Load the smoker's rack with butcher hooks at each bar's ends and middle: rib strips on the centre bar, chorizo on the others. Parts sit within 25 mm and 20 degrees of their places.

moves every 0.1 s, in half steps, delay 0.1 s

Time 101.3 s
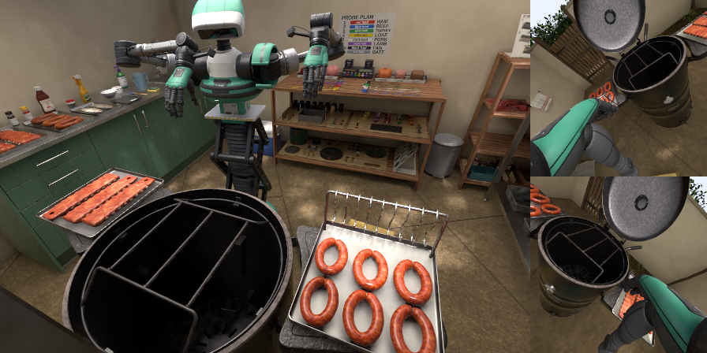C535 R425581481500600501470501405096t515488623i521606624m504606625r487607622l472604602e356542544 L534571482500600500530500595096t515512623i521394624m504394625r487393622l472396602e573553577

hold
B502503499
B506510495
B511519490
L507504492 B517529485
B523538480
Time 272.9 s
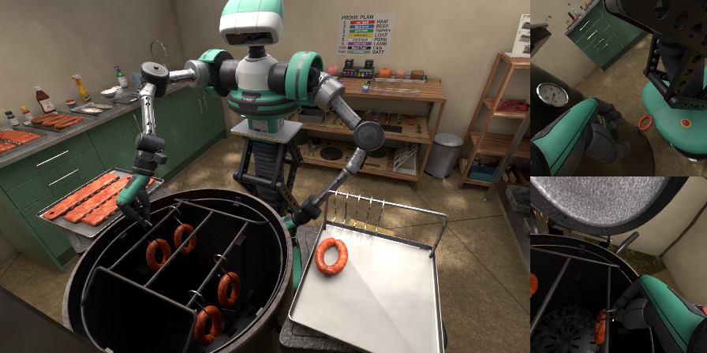C535 R405630386517597482428500431000t511542624i517549625m506545563r489543556l478541551e397558492 L509718450500600500592500460031t515476625i524430625m506430625r490460566l478461560e580603449

R490530506e496518498
R491526505
R493520504t505510497i501492497m500499502r500500502l500500501
R495512503t504504499i500498499m500499506r500500504l500499503
Rt503499500i500503501r500499503
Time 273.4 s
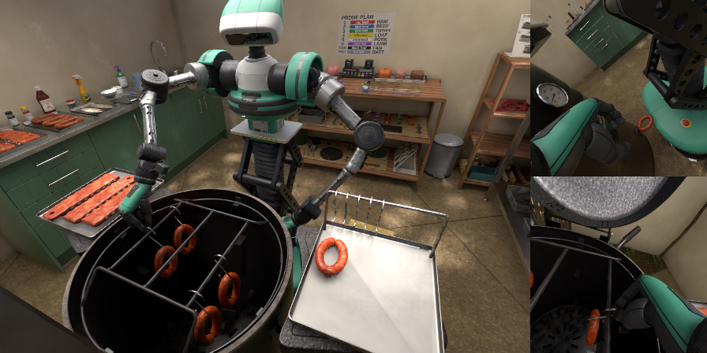C535 R404637386517597482428500431000t511541625i517549625m506545564r489543557l478541551e396563492 L509718450500600500592500460031t515476625i524430625m506430625r490460566l478461560e580603449

Rt503499500i500504501m500500506r500499502
Rt503499500i499505501m500500503r500500502l500500502
Rt503494499i498511501m500500503r500500502
Rt503490499i498515501m500500503
Rt502492500i498515501r500500502l501500502
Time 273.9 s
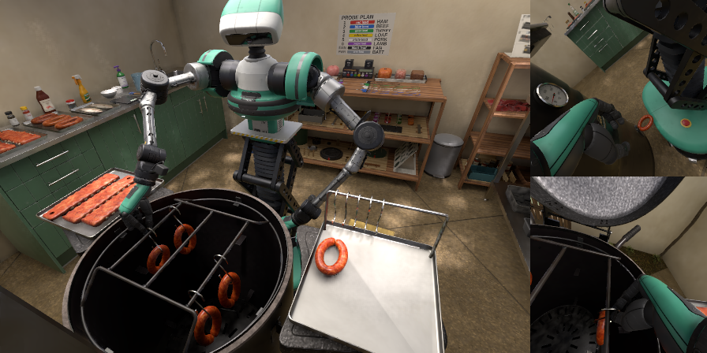C535 R403638387517597482428500431000t513537625i517551625m506544571r490542561l478540555e396563492 L509718450500600500592500460031t515476625i524430625m506430625r490460566l478461560e580603449

Ri499510499r500500502
Ri500503499r500500502
Ri500500499r500500502l500500502
hold
Rr500499501
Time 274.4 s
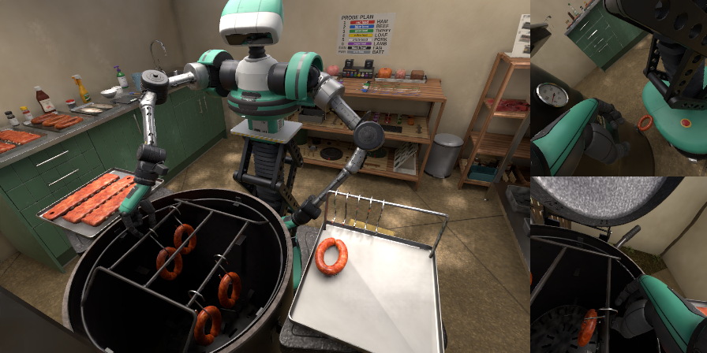C535 R403638387517597482428500431010t515529625i515565626m506544574r490542564l478540558e396563492 L509718450500600500592500460031t515476625i524430625m506430625r490460566l478461560e580603449

Rl501499501
Rr500499501
hold
Rr500499501
hold
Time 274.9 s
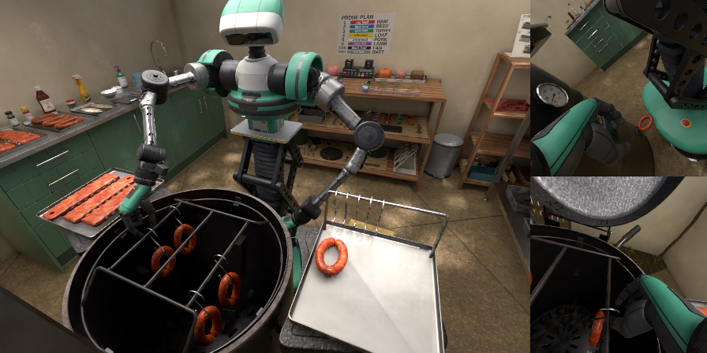C535 R403638387517597482428500431010t515529625i515564625m506544574r490541565l479539559e396563492 L509718450500600500592500460031t515476625i524430625m506430625r490460566l478461560e580603449

hold
hold
hold
hold
hold
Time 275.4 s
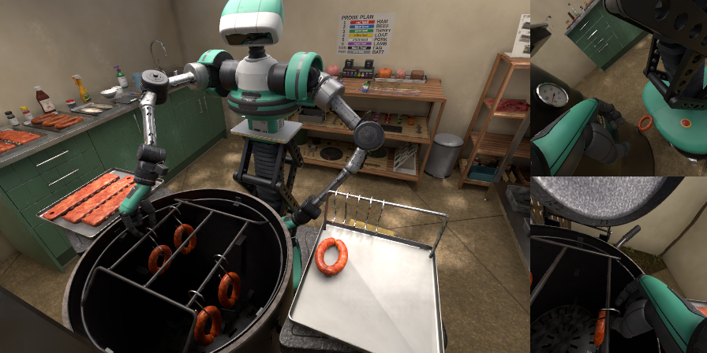C535 R403638387517597482428500431010t515529625i515564625m506544574r490540566l479539559e396563492 L509718450500600500592500460031t515476625i524430625m506430625r490460566l478461560e580603449

hold
hold
hold
hold
hold
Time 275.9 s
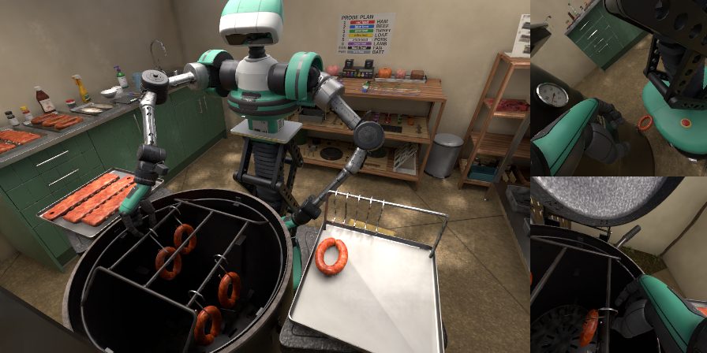C535 R403638387517597482428500431010t515529625i515564625m506544574r490540566l479539559e396563492 L509718450500600500592500460031t515476625i524430625m506430625r490460566l478461560e580603449

hold
hold
R499484503
R496464505
R492436509
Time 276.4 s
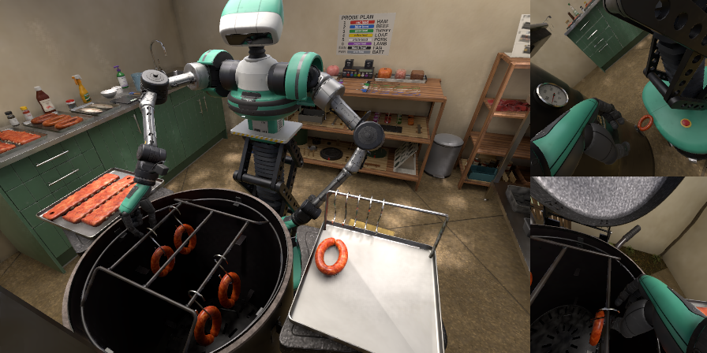C535 R403637387517597482428500431010t515529625i515564625m506544574r490540566l479539559e395563492 L509718450500600500592500460031t515476625i524430625m506430625r490460566l478461560e580603449

R486418515500498500500t500503499i500498500
R476406526496494500500t500505499i500497500e466448541
R466402533492488502500t501509498i501493498m500499498r500500498l500500498e457446557
R458398540489484502500t500501500i500499500m500500501r501500500l500499500e452450569
R456400544489482502500t500503499i500496499m500499500r500500499l500500499
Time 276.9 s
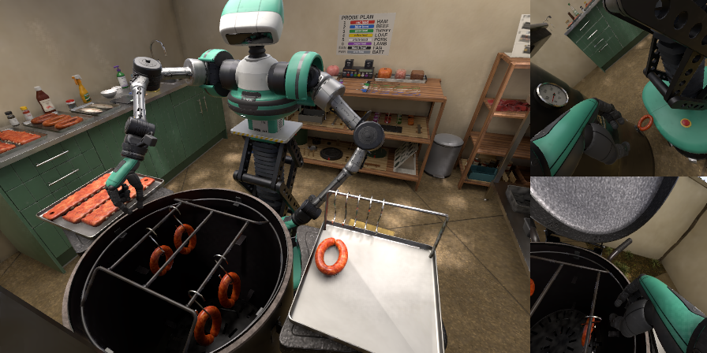C535 R397614393517596479432496427001t516535624i516559624m506544573r490540565l479539559e385549505 L509718450500600500592500460031t515476625i524430625m506430625r490460566l478461560e580603449

R454398545489480502500t499496501i499502501m500500501r500500501l500500501
R454400545489480502500
R454400545488480503500
R454400545488480503500t500499500e474484571
R454400545488480503500i500501500
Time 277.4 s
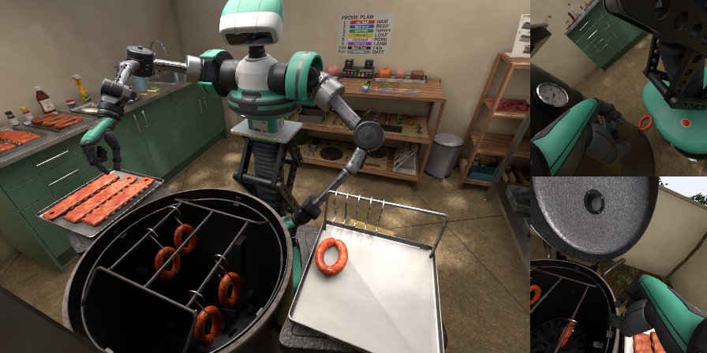C535 R387591403519594473444488418005t515532624i515561625m506543574r490540566l478539559e377545521 L509718450500600500592500460031t515476625i524430625m506430625r490460566l478461560e580603449

R454400545489482502500
R453400546489482502500
R453400543488480503500
R453402543488480503500
R453402543489482502500e497494527
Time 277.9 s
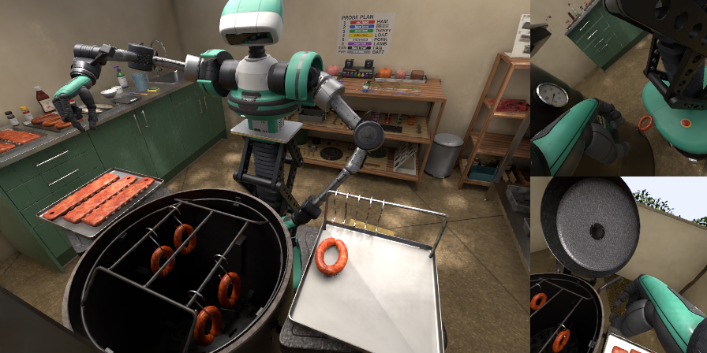C535 R375564414523591466459477411005t515532624i516561625m506543574r490540566l478539559e372544535 L509718450500600500592500460031t515476625i524430625m506430625r490460566l478461560e580603449

R455406542489482502500e500490521
R460412539490484503500
R470436529492488502500
R482458517496492500500
R492482507
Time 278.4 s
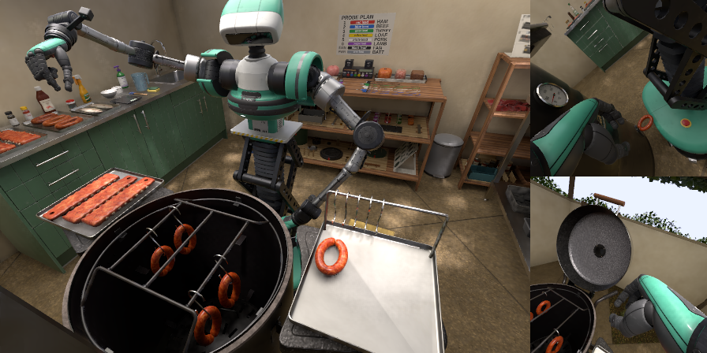C535 R365541424526588462473468409005t515532624i516561625m506543574r490540566l478539559e372543540 L509718450500600500592500460031t515476625i524430625m506430625r490460566l478461560e580603449

hold
hold
hold
hold
L500500500
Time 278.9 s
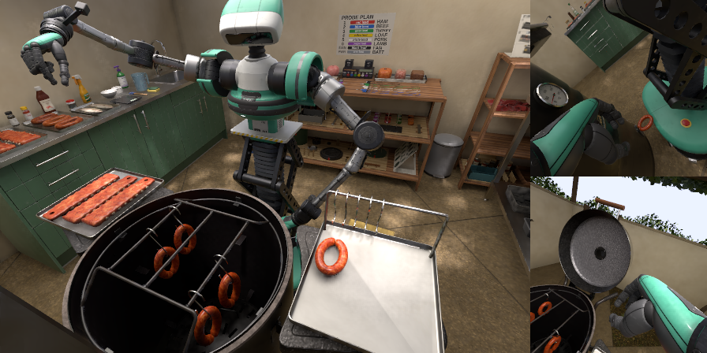C535 R364539425527588462475468409005t515532624i516561625m506543574r490540566l478539559e372542539 L509718450500600500592500460031t515476625i524430625m506430625r490460566l478461560e580603449

R500506500e498516497 L500506500e504512507
R499516498e493534492 L500516500e507524512
R497528499e491548489 L501526502e507534512
R499532498e492554491 L500530500e508540509
R499542498e491562489 L501540502e508548509
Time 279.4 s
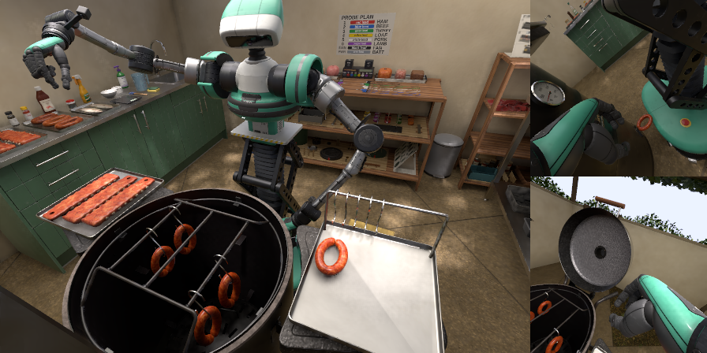C535 R363542424527588462475468409005t515532624i516561625m506543574r490540566l478539559e371548538 L509721450500600500592500460031t515476625i524430625m506430625r490460566l478461560e581607451

R500548500e491566489 L500546500e505554509
R500554500e491568492 L500552500500500500500e501556509
R500548500e492562493 L500548500e501550506
R500542500e493554492 L503542501e504544502
R498542501e492556491 L502542499e503544501
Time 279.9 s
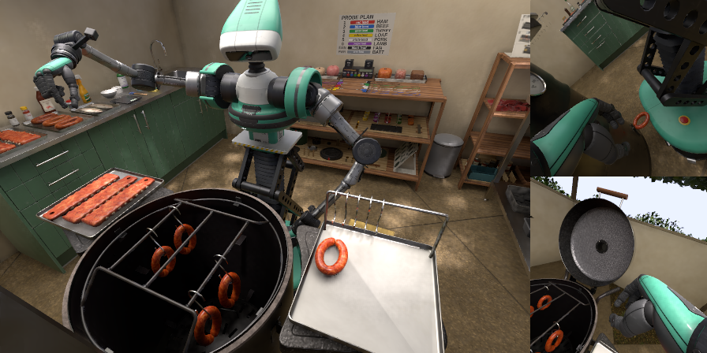C535 R363555424527588462475468409005t515532624i516561625m506543574r490540566l478539559e368565536 L509733450500600500592500460031t515476625i524430625m506430625r490460566l478461560e582621454

R500542500e494554490 L501540502e503544501
R499542498e492552491 L500540500e503544501
R499540498e494552490 L500540500502500499500e503542498
R500544500e492556491 L500542500e501544497
R500542500e492554491 L500540500e502542496
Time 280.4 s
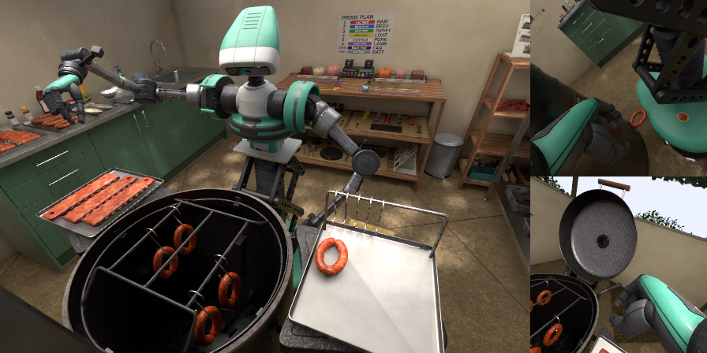C535 R363567424527588462475468409005t515532624i516561625m506543574r490540566l478539559e366579534 L509744451500600501592500460031t515476625i524430625m506430625r490460566l478461560e582633454

R500544500502500499500e492554491 L500542500e502544499
R500542500e491554489 L501544502e502544499
R502540499e492554491 L501542502e502542496
R500544500e492556491 L502544499e502544496
R500546500e490560490 L500546500e501546497
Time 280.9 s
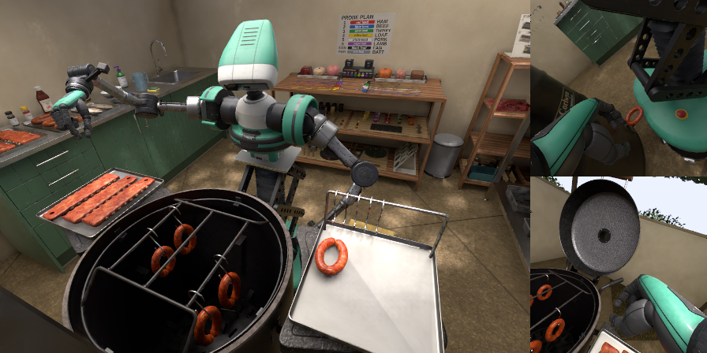C535 R363579424528588462474469409005t515532624i516561625m506543574r490540566l478539559e364597531 L509757451501600501592500460031t515476625i524430625m506430625r490460566l478461560e583646453

R500544500e491558489 L500544500e501544495
R500544500e491558489 L501544502e501544495
R500542500e491556489 L500542500e503542494
R500542500e490556487 L500542500e502542492
R500542500e490558487 L500542500e502542492
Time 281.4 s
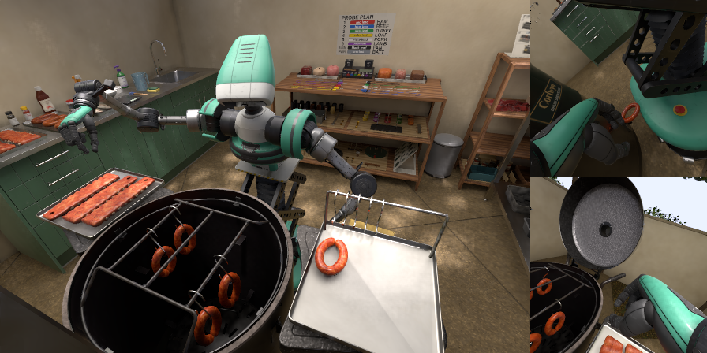C535 R363590423528588462474469409005t515532624i516561625m506543574r490540566l478539559e362609529 L509767451501600501592500460031t515476625i524430625m506430625r490460566l478461560e583656452

R500544500e489558485 L500542500e502542492
R500544500e489560485 L500544500e500544493
R500542500e491558484 L500544500e500542493
R502540499e491556484 L500542500e500542493
R501538502e490556483 L500540500e501540490
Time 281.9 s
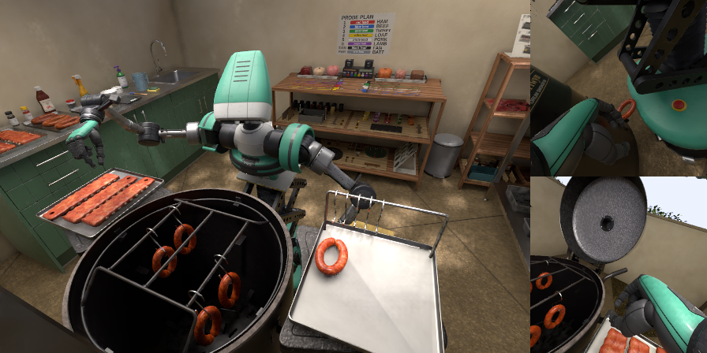C535 R363601423528588462474469409005t515532624i516561625m506543574r490540566l478539559e359625526 L509779451500600501592500460031t515476625i524430625m506430625r490460566l478461560e583667450

R501542502e490560483 L500542500e501542490
R501540502e491560480 L499540498e501540490
R501536502e490558478 L499538498e501538490
R502528503e492554474 L500532500e504532486
R502520503498500501500e493550472 L499524498498500501500e504526484
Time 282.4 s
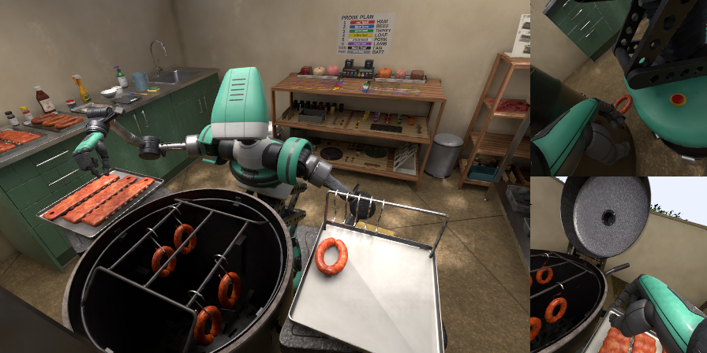C535 R363612424528588462474469409005t515532624i516561625m506543574r490540566l478539559e357640521 L509789451500600501592500460031t515476625i524430625m506430625r490460566l478461560e584677447

R502512503e495536475 L498514497e503518489
R503504505e498520485 L499506498
R503496505
L501502502
hold
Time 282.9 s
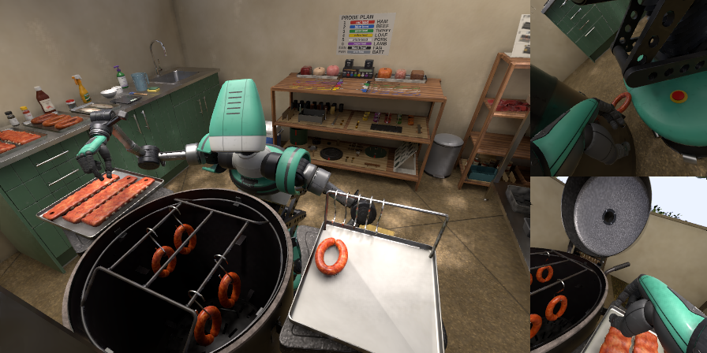C535 R364614425527588461474468409005t515532624i516561625m506543574r490540566l478539559e356647516 L509792450500600500592500460031t515476625i524430625m506430625r490460566l478461560e585681445

hold
L486508504501502502500
L471514505500502504500
L452524509502502508500
L440530512503502510500
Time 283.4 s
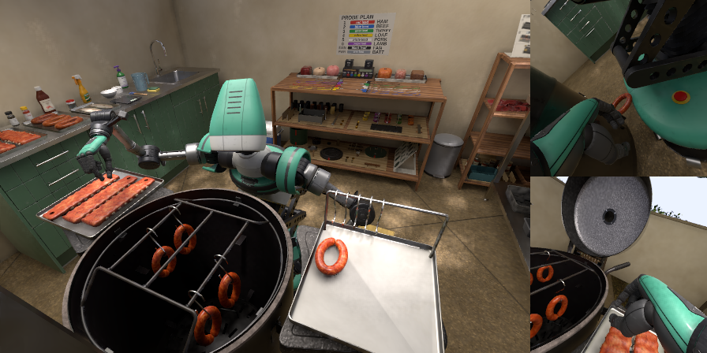C535 R364614425527588461474468409005t515532624i516561625m506543574r490540566l478539559e356647516 L506794450498600500591502460031t515476625i524430625m506430625r490460566l478461560e583684446

L430534515503502510500
L429534513502502511500
L429534513503504512500
R500500500 L429534513503504512500
L429534513503502512500
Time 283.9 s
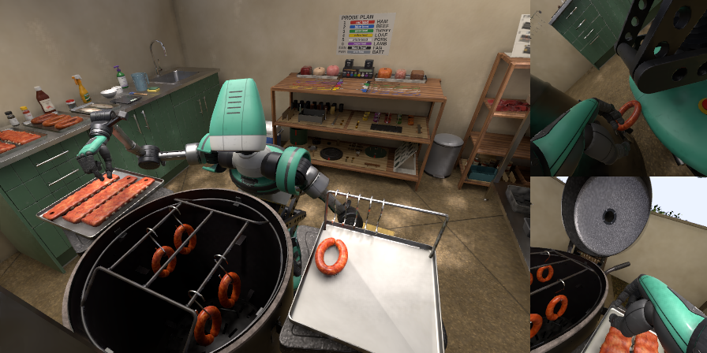C535 R364614425527588461474468409005t515532624i516561625m506543574r490540566l478539559e356647516 L488802454489599503590511457031t515476625i524430625m506430625r490460566l478461560e574700451

L433534511503502512500
L446526510502502508500
L462518506501502506500
L480510502
L495504503
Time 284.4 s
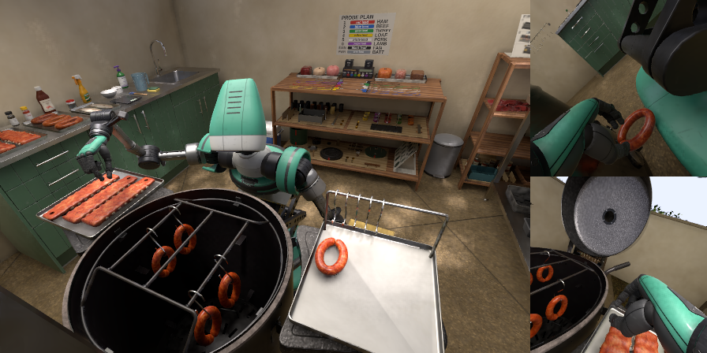C535 R363614425527588461474468409005t515532624i516561625m506543574r490540566l478539559e356647516 L472810456481598506587520456031t515476625i524430625m506430625r490460566l478461560e562711455

hold
hold
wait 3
L502500499
hold
hold
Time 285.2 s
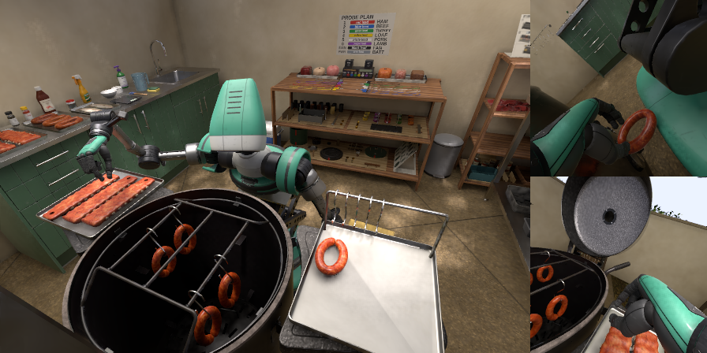C535 R364614425527588461474468409005t515532624i516561625m506543574r490540566l478539559e356648516 L471810457480598506587521455031t515476625i524430625m506430625r490460566l478461560e561712455

hold
L502508499501502497500t500502500i500499500m500498500
L502518496501504497500
L502524496501508497500
L501526495500508496500
L503524494500508496500
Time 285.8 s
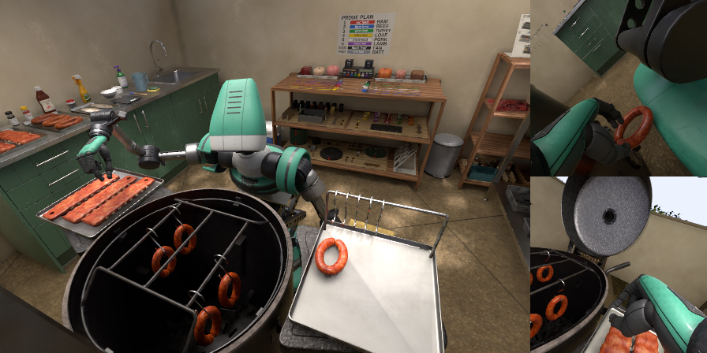C535 R363614425527588461474468409005t515532624i516561625m506543574r490540566l478539559e356648516 L472813456482598507586519453034t515478625i524429625m506428625r490460566l478461560e559713455

L504520495499508498500
L503510498499504498500
L500504500
hold
hold
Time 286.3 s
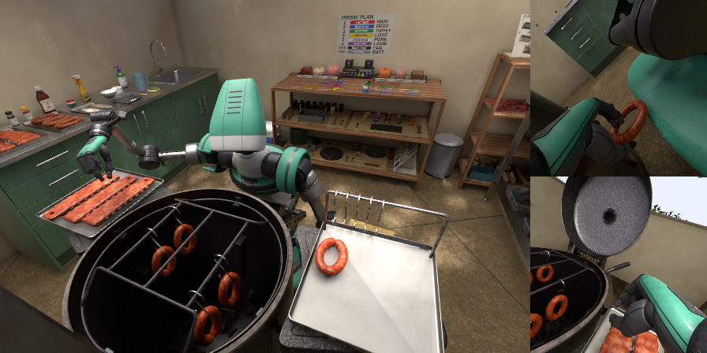C535 R363614425527588461474468409005t515532624i516561625m506543574r490540566l478539559e356648516 L473818455485599507584517449034t515478625i524429625m506428625r490460566l478461560e555715455

L500508500502500503500
L500516500503500505500
L501520502
L498520501501500502500
L497520502501500502500
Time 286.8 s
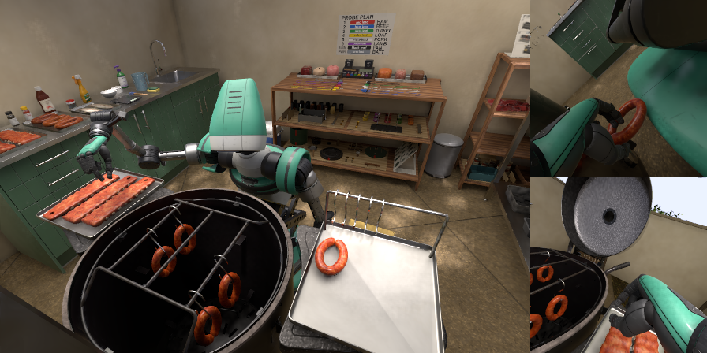C535 R363614425527588461474468409005t515532624i516561625m506543574r490540566l478539559e356648516 L472820455482598509584520449034t515478625i524429625m506428625r490460566l478461560e552717456

L497516502
L498512501
L498508501
hold
L500502500
